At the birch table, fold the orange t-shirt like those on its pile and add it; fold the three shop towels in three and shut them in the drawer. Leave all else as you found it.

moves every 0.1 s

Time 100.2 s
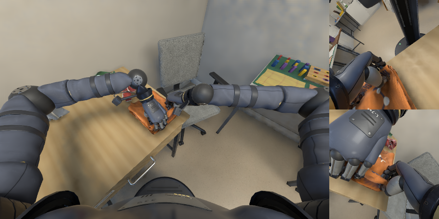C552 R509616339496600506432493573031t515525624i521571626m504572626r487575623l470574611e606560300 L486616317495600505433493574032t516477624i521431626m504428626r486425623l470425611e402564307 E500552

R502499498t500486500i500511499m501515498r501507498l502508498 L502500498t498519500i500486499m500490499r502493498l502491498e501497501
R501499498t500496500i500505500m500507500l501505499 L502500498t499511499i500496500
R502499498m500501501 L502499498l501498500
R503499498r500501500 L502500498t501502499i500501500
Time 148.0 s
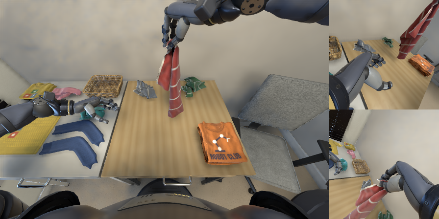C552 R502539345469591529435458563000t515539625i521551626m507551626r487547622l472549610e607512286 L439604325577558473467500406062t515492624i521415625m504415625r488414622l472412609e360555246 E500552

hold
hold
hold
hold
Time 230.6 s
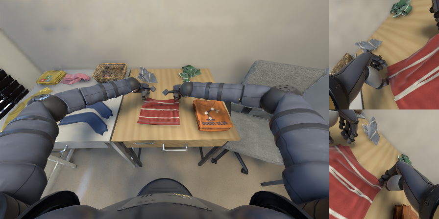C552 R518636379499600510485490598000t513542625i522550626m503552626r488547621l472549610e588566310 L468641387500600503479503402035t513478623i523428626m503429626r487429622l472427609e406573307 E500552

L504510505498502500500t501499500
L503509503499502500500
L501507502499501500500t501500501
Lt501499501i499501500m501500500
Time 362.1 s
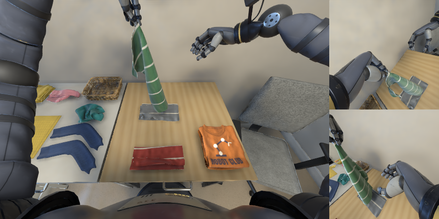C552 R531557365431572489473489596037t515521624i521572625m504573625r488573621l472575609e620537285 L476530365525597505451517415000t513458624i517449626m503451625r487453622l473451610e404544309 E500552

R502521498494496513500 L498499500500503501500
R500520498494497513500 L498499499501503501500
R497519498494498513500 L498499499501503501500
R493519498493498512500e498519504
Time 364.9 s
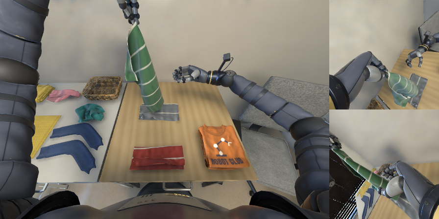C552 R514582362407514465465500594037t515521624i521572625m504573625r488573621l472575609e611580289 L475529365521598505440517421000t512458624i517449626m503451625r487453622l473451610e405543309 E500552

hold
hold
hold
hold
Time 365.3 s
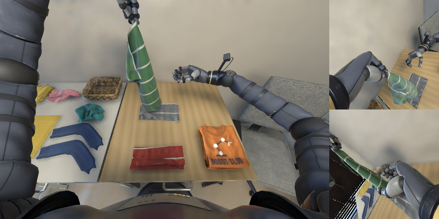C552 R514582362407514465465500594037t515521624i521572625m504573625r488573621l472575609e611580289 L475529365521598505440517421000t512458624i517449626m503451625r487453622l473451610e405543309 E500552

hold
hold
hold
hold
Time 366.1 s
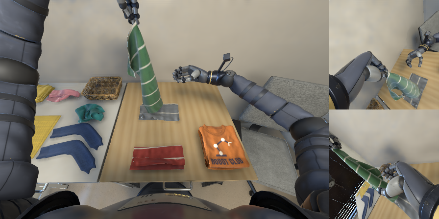C552 R514582362407514465465500594037t515521624i521572625m504573625r488573621l472575609e611580289 L475529365521598505440517421000t512458624i517449626m503451625r487453622l473451610e405543309 E500552

hold
hold
hold
hold
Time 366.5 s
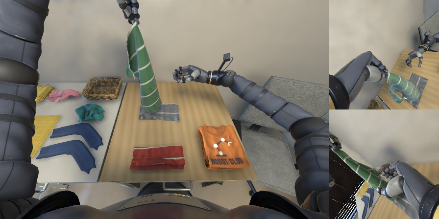C552 R514582362407514465465500594037t515521624i521572625m504573625r488573621l472575609e611580289 L475529365521598505440517421000t512458624i517449626m503451625r487453622l473451610e405543309 E500552

hold
hold
hold
hold
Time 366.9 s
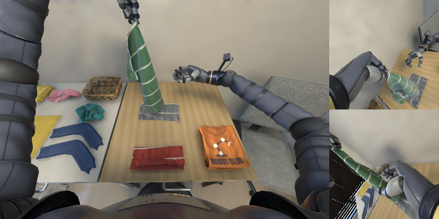C552 R514582362407514465465500594037t515521624i521572625m504573625r488573621l472575609e611580289 L475529365521598505440517421000t512458624i517449626m503451625r487453622l473451610e405543309 E500552

hold
hold
hold
hold
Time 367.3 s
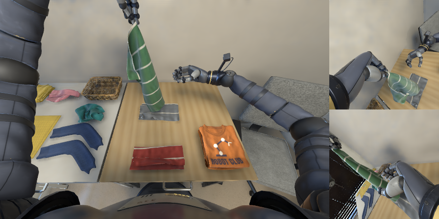C552 R514582362407514465465500594037t515521624i521572625m504573625r488573621l472575609e611580289 L475529365521598505440517421000t512458624i517449626m503451625r487453622l473451610e405543309 E500552

hold
hold
hold
hold
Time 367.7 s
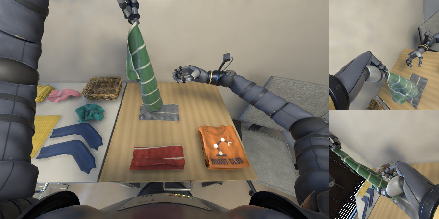C552 R514582362407514465465500594037t515521624i521572625m504573625r488573621l472575609e611580289 L475529365521598505440517421000t512458624i517449626m503451625r487453622l473451610e405543309 E500552

hold
hold
hold
hold
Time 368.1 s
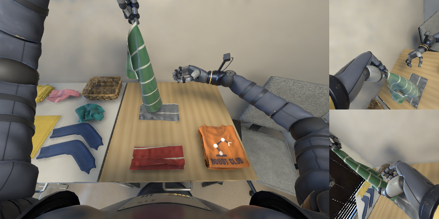C552 R514582362407514465465500594037t515521624i521572625m504573625r488573621l472575609e611580289 L475529365521598505440517421000t512458624i517449626m503451625r487453622l473451610e405543309 E500552

hold
hold
hold
hold
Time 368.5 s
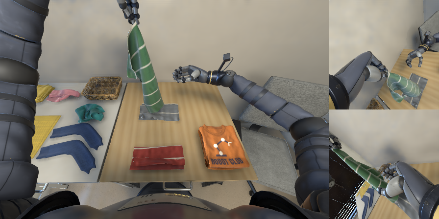C552 R514582362407514465465500594037t515521624i521572625m504573625r488573621l472575609e611580289 L475529365521598505440517421000t512458624i517449626m503451625r487453622l473451610e405543309 E500552

hold
hold
hold
hold
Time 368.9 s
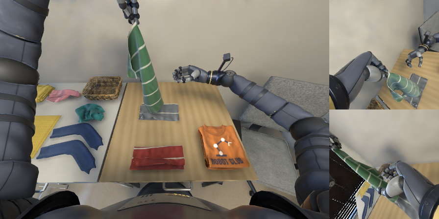C552 R514582362407514465465500594037t515521624i521572625m504573625r488573621l472575609e611580289 L475529365521598505440517421000t512458624i517449626m503451625r487453622l473451610e405543309 E500552

hold
hold
hold
R499499499 L500500500500498500500
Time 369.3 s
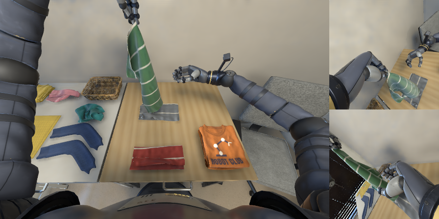C552 R514582362407514465465500594037t515521624i521572625m504573625r488573621l472575609e611580289 L475529365521598505441517421000t512458624i517449626m503451625r487453622l473451610e405543309 E500552

R498499499500501500500e500503498 L501500500501495500500
R497498498500502500500e500505497 L501499501501493500500
R496498497499502501500e500505497 L502499501500491500500
R496498498500503501500e501504497 L502500501500489500500
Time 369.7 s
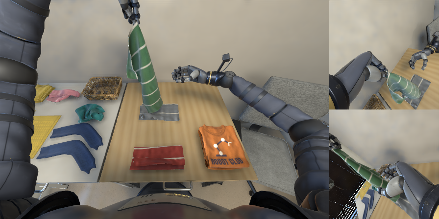C552 R513582361406513468467500595037t515521624i521572625m504573625r488573621l472575609e611581288 L475529366521598508451517415000t513458624i517449626m503451625r487453622l473451610e405542309 E500552

R496498498500503500500e501504497 L502500501500489500500
R496498498500503500500 L502499501500489500500
R495498498500502501500 L503500501500489500500
R495498497500502501500 L503500501500490500500
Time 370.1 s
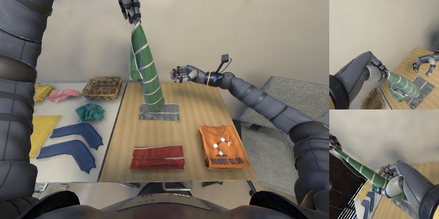C552 R511581360405512471471500596037t515521624i521572625m504573625r488573621l472575609e612582288 L476529366519597511466517408000t513458625i517449626m503451625r487453622l473451610e406540309 E500552

R496498498500503500500 L502500502500490500500
R496498498499503500500 L502500502500489500500
R496498498499502501500 L503499501501489500500
R496498497500502501500 L502499501501489500500
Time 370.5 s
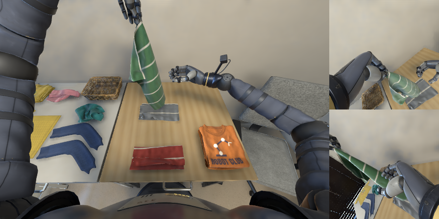C552 R509580360404511475475500597037t515521624i521572625m504573625r488573621l472575609e612581287 L477529367517597515482518403000t514458625i517448626m503452625r487453622l473451610e407538310 E500552

R496498497500502500500 L502500501500489500500
R496498498500503500500 L503500501500490501500
R495498498500503501500 L503500501500490501500
R496498498500502501500 L502500502500489500500
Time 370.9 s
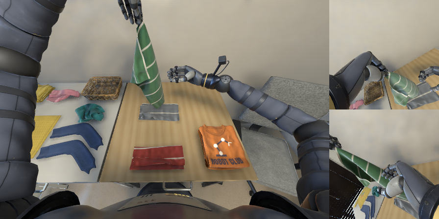C552 R507579359403511479479500598037t515521624i521572625m504573625r488573621l472575609e613580287 L478529368514597517498518402000t514458625i517448626m503452625r487453622l473451610e410536311 E500552

R496498498500502500500 L502499502500490500500
R496498499500502500500 L502500501500492500500e504493500
R497499499 L501500500500494500500
R498499498500501500500 L500500500500497500500
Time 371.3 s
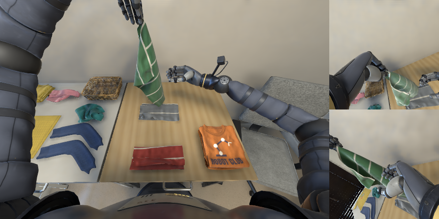C552 R505579358402511481481500598037t515521624i521572625m504573625r488573621l472575609e613579287 L479529369512597519509518402000t514458625i517448626m503452624r487453622l473451610e413533311 E500552

L500500500500499500500
hold
hold
hold
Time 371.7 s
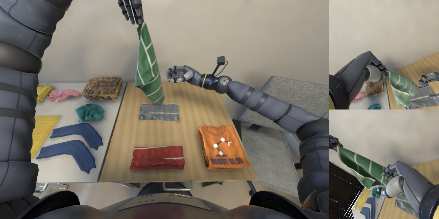C552 R505578358402511482482500598037t515521624i521572625m504573625r488573621l472575609e614578287 L479529369512597519510518402000t514458625i517448626m503452624r487453622l473451610e413533311 E500552

hold
R500500500
hold
hold
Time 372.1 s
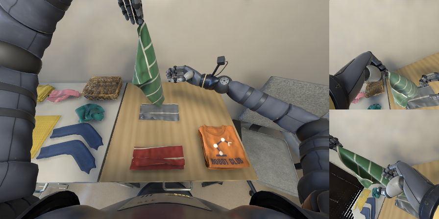C552 R505578358402511482482500598037t515521624i521572625m504573625r488573621l472575609e614578287 L479529369512597519509518402000t514458625i517448626m503452624r487453622l473451610e413533311 E500552

hold
hold
hold
hold
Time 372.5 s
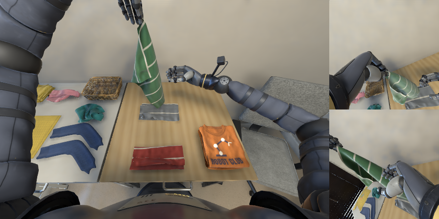C552 R505578358402511482482500598037t515521624i521572625m504573625r488573621l472575609e614578287 L479529369512597519509518402000t514458625i517448626m503452624r487453622l473451610e413533311 E500552

hold
hold
hold
hold
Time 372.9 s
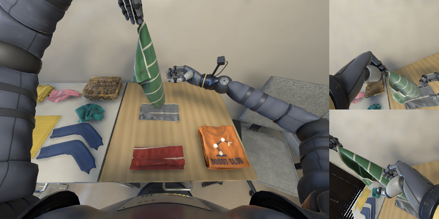C552 R505578358402511482482500598037t515521624i521572625m504573625r488573621l472575609e614578287 L479529369512597519509518402000t514458625i517448626m503452624r487453622l473451610e413533311 E500552

hold
hold
hold
hold
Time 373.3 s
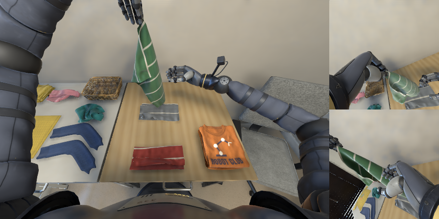C552 R505578358402511482482500598037t515521624i521572625m504573625r488573621l472575609e614578287 L479529369512597519509518402000t514458625i517448626m503452624r487453622l473451610e413533311 E500552

hold
hold
hold
hold
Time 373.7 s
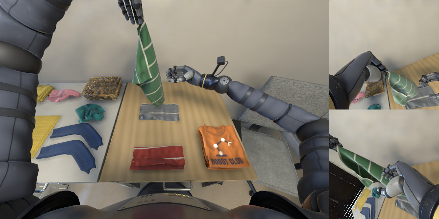C552 R505578358402511482482500598037t515521624i521572625m504573625r488573621l472575609e614578287 L479529369512597519509518402000t514458625i517448626m503452624r487453622l473451610e413533311 E500552

hold
hold
hold
hold
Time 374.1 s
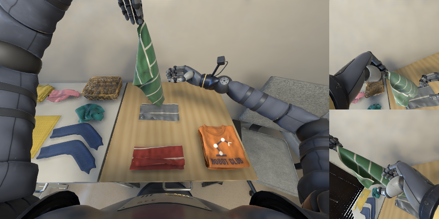C552 R505578358402511482482500598037t515521624i521572625m504573625r488573621l472575609e614578287 L479529369512597519509518402000t514458625i517448626m503452624r487453622l473451610e413533311 E500552

hold
hold
hold
hold
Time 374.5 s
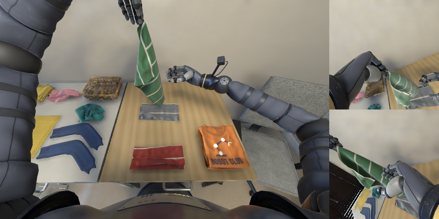C552 R505578358402511482482500598037t515521624i521572625m504573625r488573621l472575609e614578287 L479529369512597519509518402000t514458625i517448626m503452624r487453622l473451610e413533311 E500552

hold
hold
hold
hold
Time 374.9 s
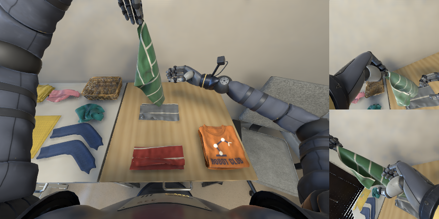C552 R505578358402511482482500598037t515521624i521572625m504573625r488573621l472575609e614578287 L479529369512597519509518402000t514458625i517448626m503452624r487453622l473451610e413533311 E500552

hold
hold
hold
hold
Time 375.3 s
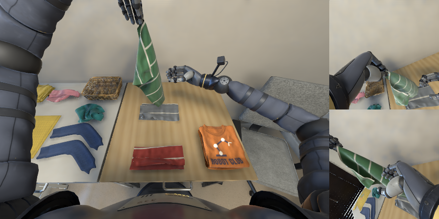C552 R505578358402511482482500598037t515521624i521572625m504573625r488573621l472575609e614578287 L479529369512597519509518402000t514458625i517448626m503452624r487453622l473451610e413533311 E500552

hold
hold
hold
hold
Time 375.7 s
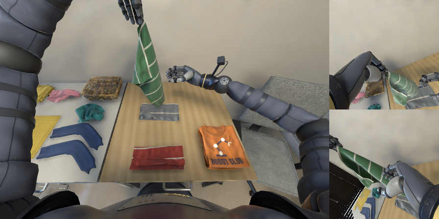C552 R505578358402511482482500598037t515521624i521572625m504573625r488573621l472575609e614578287 L479529369512597519509518402000t514458625i517448626m503452624r487453622l473451610e413533311 E500552

hold
hold
hold
hold
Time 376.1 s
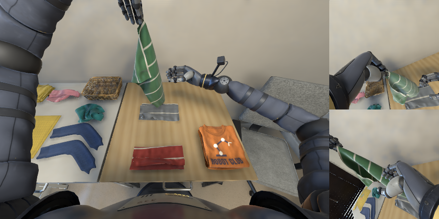C552 R505578358402511482482500598037t515521624i521572625m504573625r488573621l472575609e614578287 L479529369512597519509518402000t514458625i517448626m503452624r487453622l473451610e413533311 E500552

hold
hold
hold
hold
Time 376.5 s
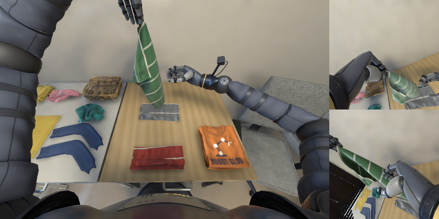C552 R505578358402511482482500598037t515521624i521572625m504573625r488573621l472575609e614578287 L479529369512597519509518402000t514458625i517448626m503452624r487453622l473451610e413533311 E500552

hold
hold
hold
hold
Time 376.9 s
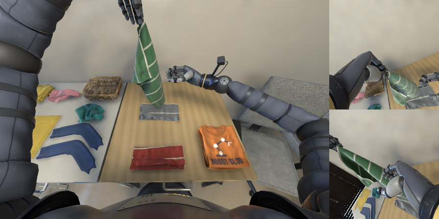C552 R505578358402511482482500598037t515521624i521572625m504573625r488573621l472575609e614578287 L479529369512597519509518402000t514458625i517448626m503452624r487453622l473451610e413533311 E500552

hold
hold
hold
hold
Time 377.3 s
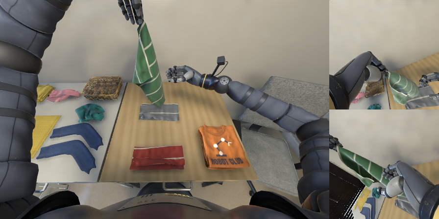C552 R505578358402511482482500598037t515521624i521572625m504573625r488573621l472575609e614578287 L479529369512597519509518402000t514458625i517448626m503452624r487453622l473451610e413533311 E500552

hold
hold
hold
hold
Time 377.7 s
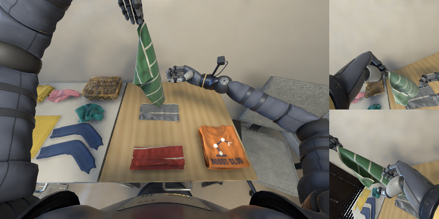C552 R505578358402511482482500598037t515521624i521572625m504573625r488573621l472575609e614578287 L479529369512597519509518402000t514458625i517448626m503452624r487453622l473451610e413533311 E500552

hold
hold
hold
hold
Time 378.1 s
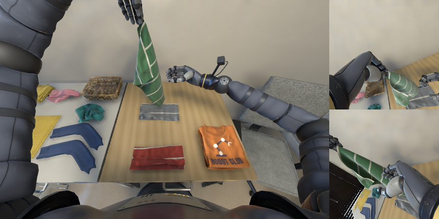C552 R505578358402511482482500598037t515521624i521572625m504573625r488573621l472575609e614578287 L479529369512597519509518402000t514458625i517448626m503452624r487453622l473451610e413533311 E500552

hold
hold
hold
R496499501500498500500
R490498503500497500500
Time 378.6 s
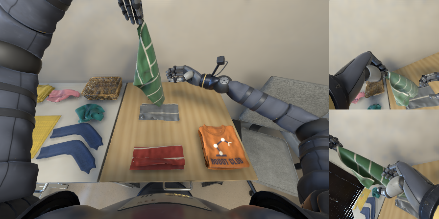C552 R505578358402511481480500598037t515521624i521572625m504573625r488573621l472575609e613579288 L479529369512597519509518402000t514458625i517448626m503452624r487453622l473451610e413533311 E500552

R484498505500495500500
R481498505500493500500
R479497505500493500500
R479497504500493500500
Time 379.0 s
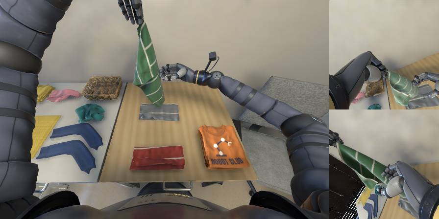C552 R497577360405511472471500596037t515521624i521572625m504573625r488573621l472575609e606581294 L479529369512597519509518402000t514458625i517448626m503452624r487453622l473451610e413533311 E500552

R479498502500494500500
R479499500500496500500
R479500497500498500500
R480500494
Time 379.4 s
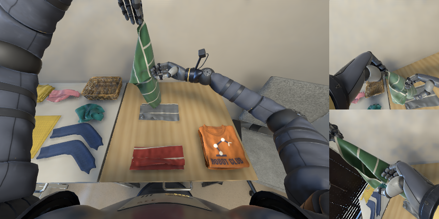C552 R487577360407510465465500594037t515521624i521572625m504573625r488573621l472575609e598582299 L479529369512597519509518402000t514458625i517448626m503452624r487453622l473451610e413533311 E500552

R485500493
R490499494
R495500497
hold
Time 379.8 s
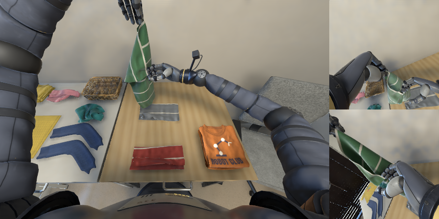C552 R482577358407510465465500594037t515521624i521572625m504573625r488573621l472575609e597581301 L479529369512597519509518402000t514458625i517448626m503452624r487453622l473451610e413533311 E500552

hold
hold
hold
hold
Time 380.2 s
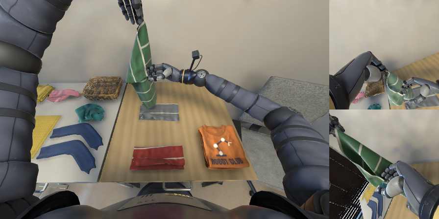C552 R482577358407510465465500594037t515521624i521572625m504573625r488573621l472575609e597581301 L479529369512597519509518402000t514458625i517448626m503452624r487453622l473451610e413533311 E500552

hold
hold
hold
hold
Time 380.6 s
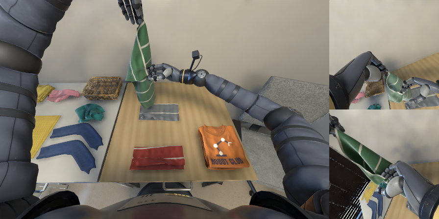C552 R482577358407510465465500594037t515521624i521572625m504573625r488573621l472575609e597581301 L479529369512597519509518402000t514458625i517448626m503452624r487453622l473451610e413533311 E500552

hold
hold
hold
hold
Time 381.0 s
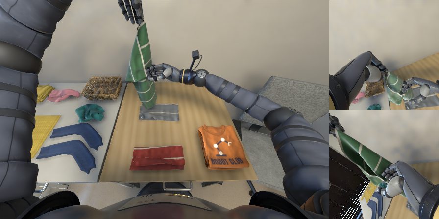C552 R483577358407510465465500594037t515521624i521572625m504573625r488573621l472575609e597581301 L479529369512597519509518402000t514458625i517448626m503452624r487453622l473451610e413533311 E500552

hold
hold
hold
hold
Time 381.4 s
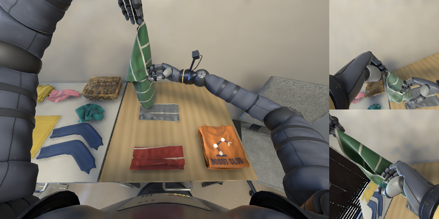C552 R483577358407510465465500594037t515521624i521572625m504573625r488573621l472575609e597581301 L479529369512597519509518402000t514458625i517448626m503452624r487453622l473451610e413533311 E500552

hold
hold
hold
hold
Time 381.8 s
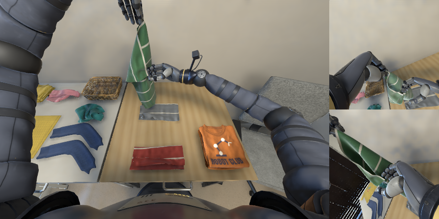C552 R483577358407510465465500594037t515521624i521572625m504573625r488573621l472575609e597581301 L479529369512597519509518402000t514458625i517448626m503452624r487453622l473451610e413533311 E500552

hold
hold
hold
hold
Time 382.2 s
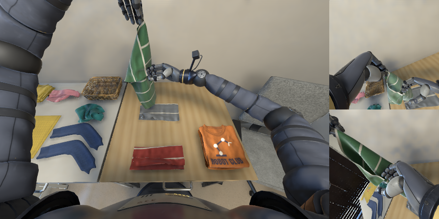C552 R482577358407510465465500594037t515521624i521572625m504573625r488573621l472575609e597581301 L479529369512597519509518402000t514458625i517448626m503452624r487453622l473451610e413533311 E500552

hold
hold
hold
hold
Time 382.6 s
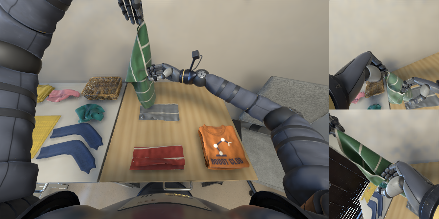C552 R482577358407510465465500594037t515521624i521572625m504573625r488573621l472575609e597581301 L479529369512597519509518402000t514458625i517448626m503452624r487453622l473451610e413533311 E500552

hold
hold
hold
hold
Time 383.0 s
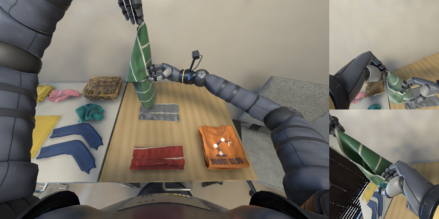C552 R482577358407510465465500594037t515521624i521572625m504573625r488573621l472575609e597581301 L479529369512597519509518402000t514458625i517448626m503452624r487453622l473451610e413533311 E500552

hold
hold
hold
hold
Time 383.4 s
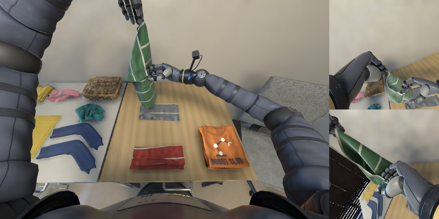C552 R482577358407510465465500594037t515521624i521572625m504573625r488573621l472575609e597581301 L479529369512597519509518402000t514458625i517448626m503452624r487453622l473451610e413533311 E500552

hold
hold
hold
hold
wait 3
